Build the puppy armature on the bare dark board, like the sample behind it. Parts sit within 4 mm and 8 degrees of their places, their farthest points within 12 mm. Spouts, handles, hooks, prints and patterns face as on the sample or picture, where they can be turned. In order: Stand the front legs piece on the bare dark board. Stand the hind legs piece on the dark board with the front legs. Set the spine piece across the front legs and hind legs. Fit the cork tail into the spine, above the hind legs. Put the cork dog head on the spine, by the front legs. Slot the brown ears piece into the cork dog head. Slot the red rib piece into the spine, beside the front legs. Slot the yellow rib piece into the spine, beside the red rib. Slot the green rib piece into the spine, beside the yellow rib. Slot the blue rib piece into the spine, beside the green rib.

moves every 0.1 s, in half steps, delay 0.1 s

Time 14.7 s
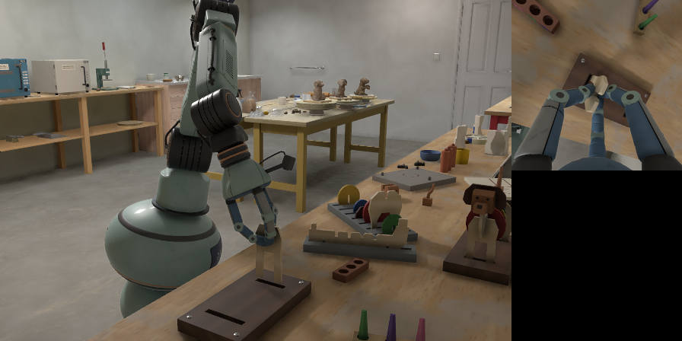C513 R507582463538589476446501416001t500490646i505505645m495505644e477482553

R502510503
R501514502
R501518502
R501520502
R500518500
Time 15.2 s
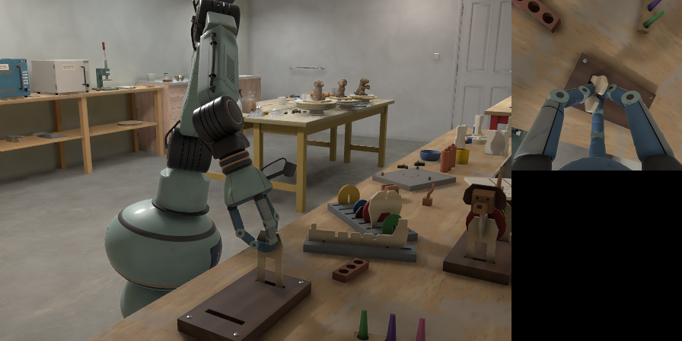C513 R507586464538589476446501416001t500490646i505505645m495505644e478482552

R500520500
R500520500
R500518500
R501514502
R501516502
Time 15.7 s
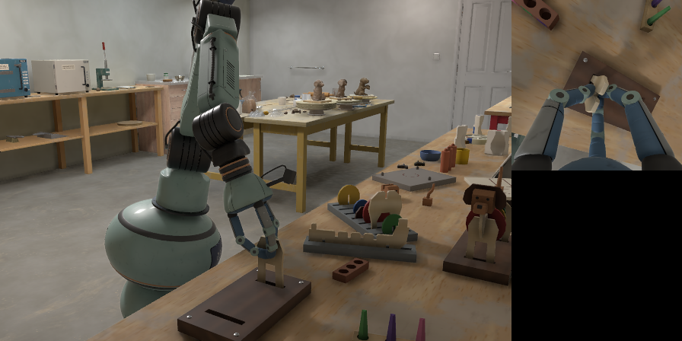C513 R507589464538589476446501416000t500490646i506505645m496505644e478483550

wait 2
R500508500t500514493i484490489m515490490
R500502500t500499500i499500500m501500500
R500502500500500500500t500498500i502501500m498501500
Rt500496500i503502500m497502500
Rt500490500i510505500m491504500
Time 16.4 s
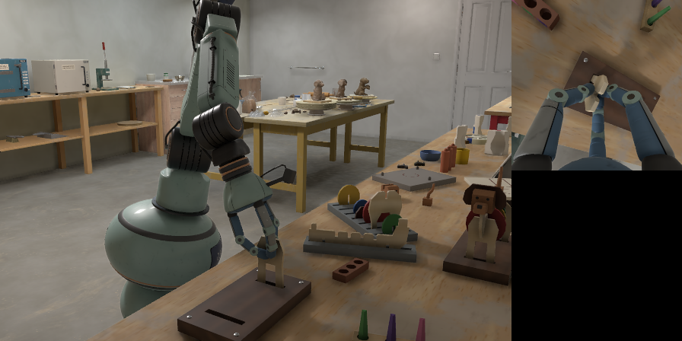C513 R507589464538589476446501416005t500488646i507507646m494507645e478483551

R501496497t500487500i511505500m489504501
R498486497t500492500i510504501m489504502
R499474498t500498500
R506456506498498501500m496501501
R516442516497496502500
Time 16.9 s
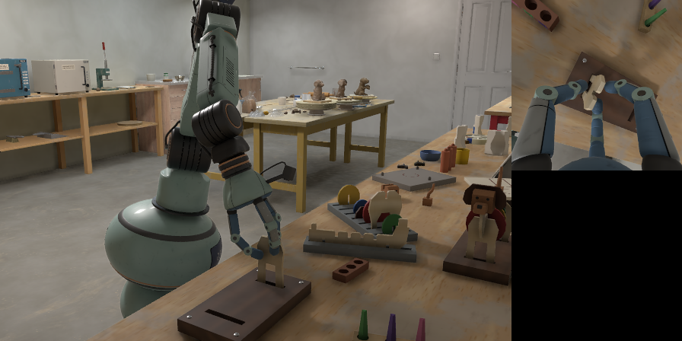C513 R507586463539589476446501416029t500476646i519512646m482511646e478483552

R533444534493492504500i501500500
R551456552490486506500t500503500i498498500m502498500
R562472568491482508500t500506498i492495497m508494496
R571486574489480509500t500514494i482489491m519488490
R574496575491480508500t500499500i501500500m500500501
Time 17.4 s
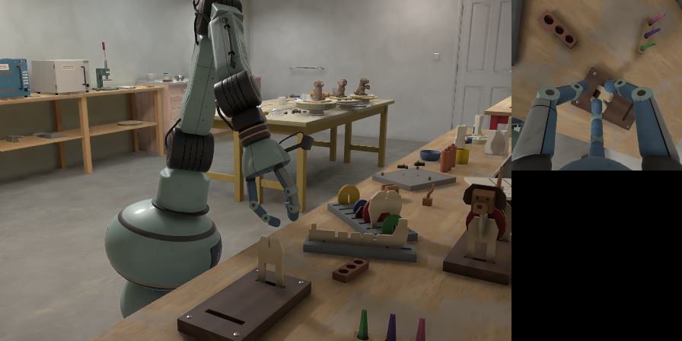C513 R520573477537589473456491411020t500481645i515509645m485509645e478477570

R576498579492478507500t500503499i496497498m504498499
R573498578494476506500t500494504i509505505m491505505
R575496577499476505500t500497502
R576496579500476504500
R575498577502476503500
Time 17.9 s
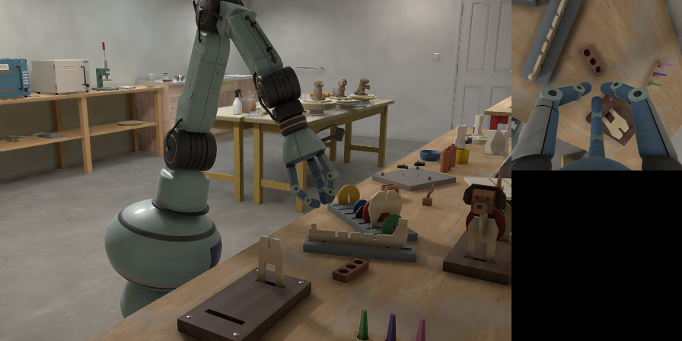C513 R540573498536590475477483404021t500481646i516509646m484509646e478475581

R575498577504474502500
R575498577505474501500
R575498577509474499500
R576496576511474498500
R575496574512472497500
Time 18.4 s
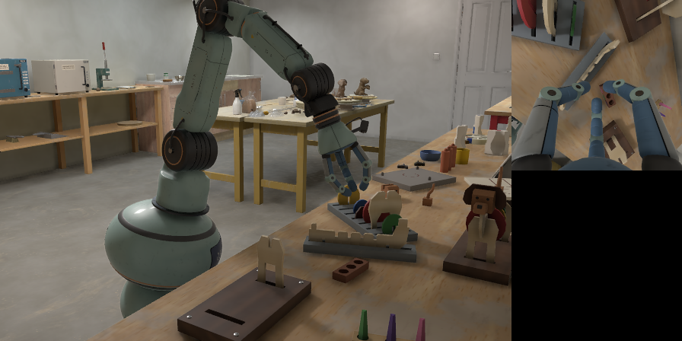C513 R559572518538591486498486401024t500480646i517510647m483510647e479475582

R573498573514472496500
R571500570515474494500
R564498562515476494500
R549498548512482493500
R533500534510488494500
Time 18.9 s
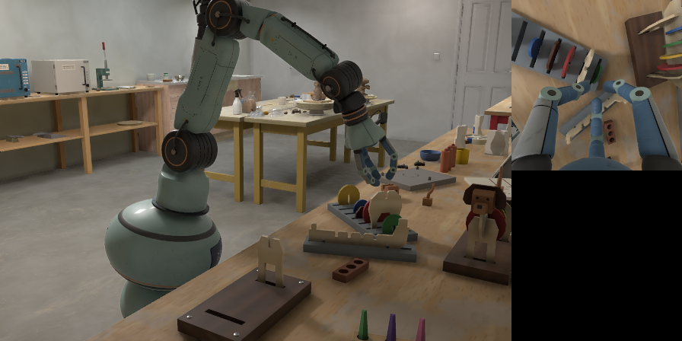C513 R578572539542591506522497403024t500480646i517510647m483510647e486478579

R518500519507492496500
R508498507
hold
hold
hold
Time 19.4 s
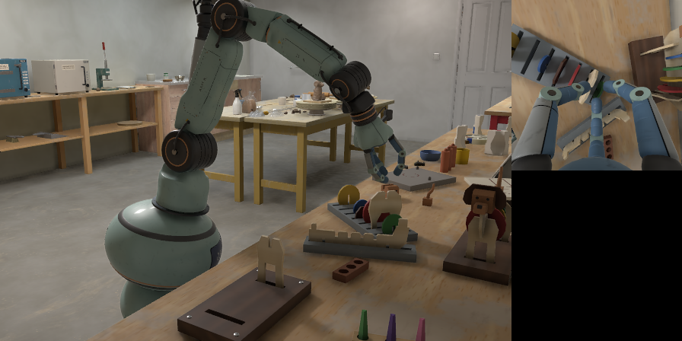C513 R583571544544589513528501404024t500480646i517510647m483510647e488479578

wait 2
R500502500
R500506500
R500512500
R499520498
R499532498
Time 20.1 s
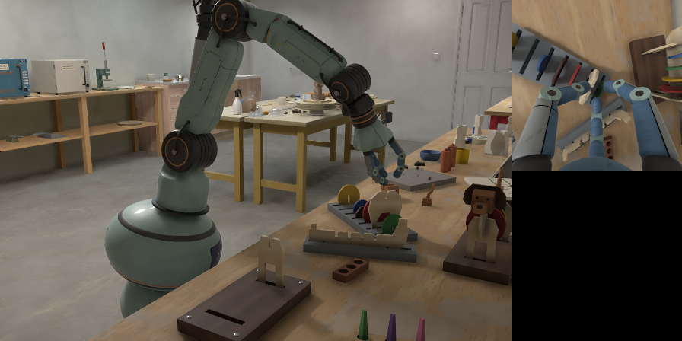C513 R583573544544589513528501404024t500480646i517510647m483510647e489479578

R499540498
R500542500
R500542500
R498540501
R498534501t500505500i495497500m505497500
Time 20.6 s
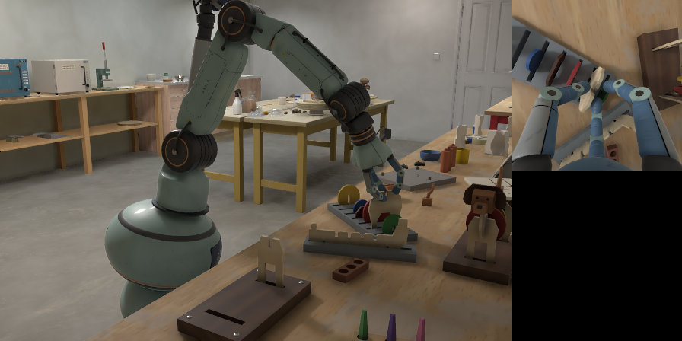C513 R583585543544589513528501404024t500480646i517510647m483510647e493481575

R500526500
R500518500t500505500i495497500m505497500
Rt500505500i495497499m505497499
Rt500504500i495497500m505497500
Rt500501500i495497500m505497500
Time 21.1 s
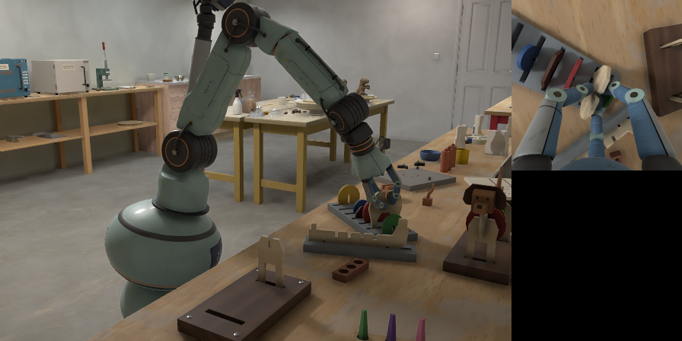C513 R582589543544589513528501404009t500487647i511506647m489506647e495482574

Rt500499500i500500499m505497500
Rm506496499
Rt500507497i492495496m507495496
R500496500t500518491i479488487m519489485
R500488500t500526484i470483476m527483474
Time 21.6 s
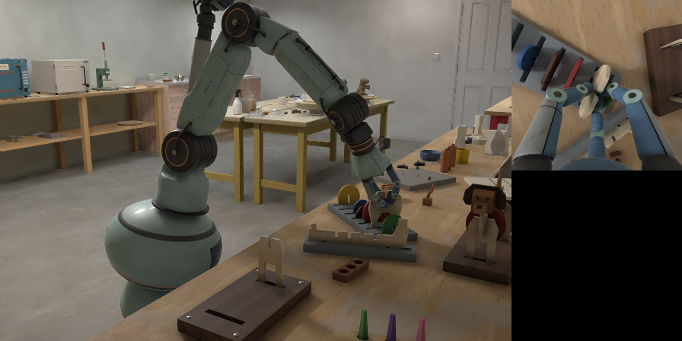C513 R582589543544589513528501404004t500486647i507505646m495504647e495482574

R499478498t500527482i470482473m529482471
R496464493498502501500
R490450487497504502500t500526483m529482473
R480436477493506504500
R469430467490510506500
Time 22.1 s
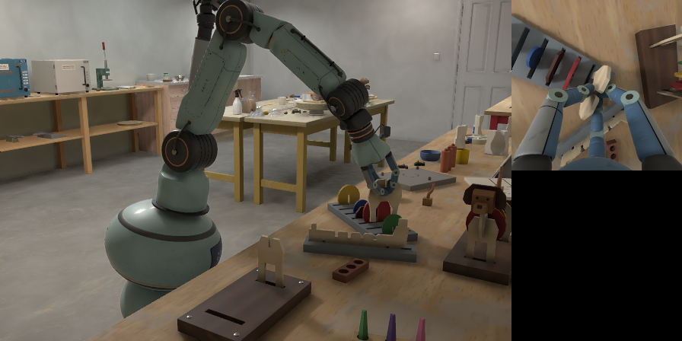C513 R581580541543590511526499403000t500488646i505504645m495504646e491480576

R458438455488514507500
R450450446485516506500
R444462435483518507500
R439476431483520507500
R435484427482520506500
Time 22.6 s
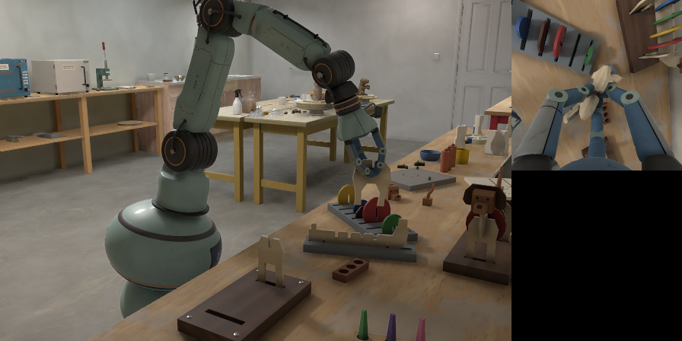C513 R568565526538592493512488402000t500488646i505504645m495504646e481476581

R434486425484520505500
R434486425486520504500
R433488424488520503500
R433488424488520500500
R432488422490520499500
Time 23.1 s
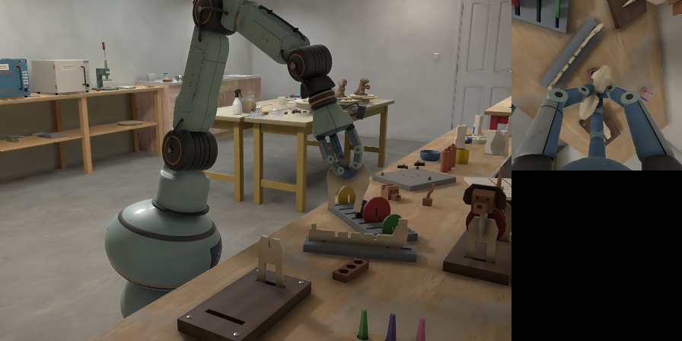C513 R550561505533591475495476403000t500488646i505504645m495504646e476474584

R433488424493520500500
R433488424495518499500
R433486424495518496500
R433486424495518496500
R433488424498516497500
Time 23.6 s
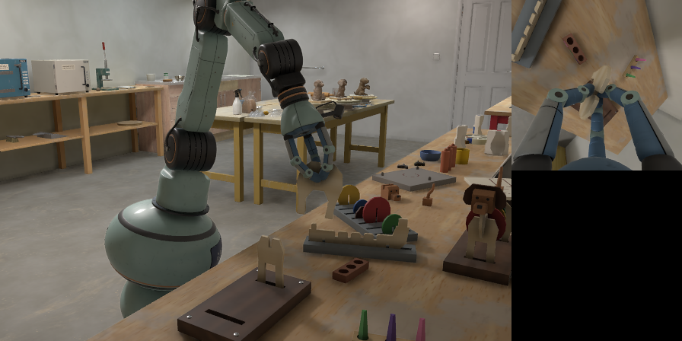C513 R531557484531588465477471407000t500488646i505504645m495504646e476474581

R433490424501516495500
R433496424502516492500
R434506425505514493500
R437522428505514493500
R440536428507514492500
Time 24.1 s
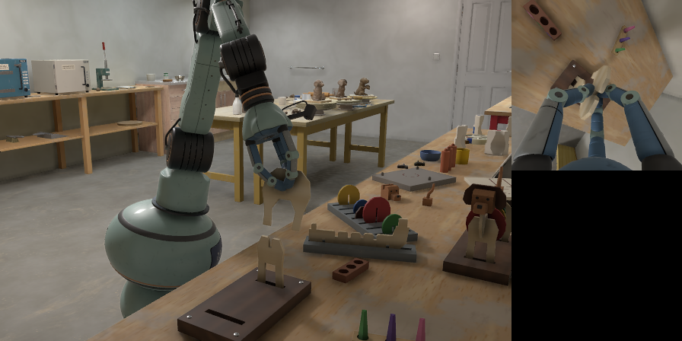C513 R513557463531588464463476410000t500488646i505504645m495504646e477476570

R443546434509512492500
R443554434509512492500
R444558435509512492500
R446556439511510491500
R450554441511508491500
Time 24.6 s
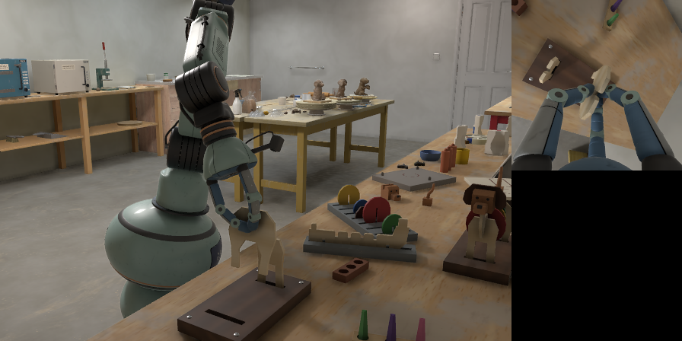C513 R497571445534588468452488413000t500488646i505504645m495504646e475483549

R455548445511508491500
R465536460510508494500
R475524473507506496500
R487514485
R494506494
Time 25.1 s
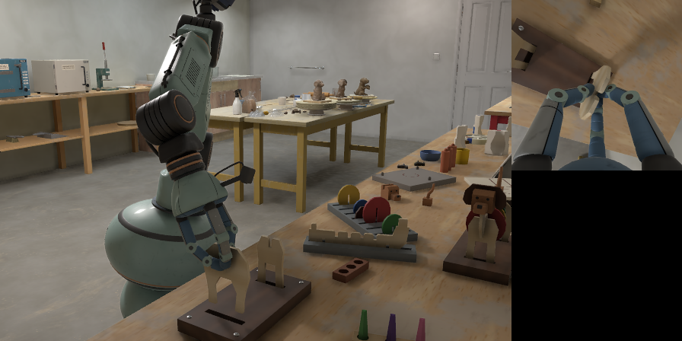C513 R488581433538589474446499416000t500488646i505504645m495504646e469493532

hold
hold
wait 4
R500502500
R500504500502498499500
R498508501
